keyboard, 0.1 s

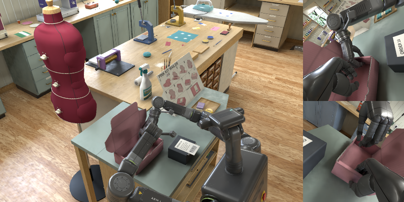R -13 1048 1092, 10 99 -7, -59 0 -81, 3, tips 16 40 122, 19 58 124, 3 58 123, -12 58 121, -27 61 108. L -35 970 986, -15 99 7, 7 8 -99, 12, tips 15 -35 124, 21 -62 125, 4 -61 125, -13 -59 122, -28 -61 109. Base. Camera 1920, -1 58 82, 100 2 0

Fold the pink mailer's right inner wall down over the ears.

R> x3 L> d17 r1 w13 i3 q5 j1 x6 index 0 1 0 middle 0 1 0 ring 0 2 0 little 0 2 0
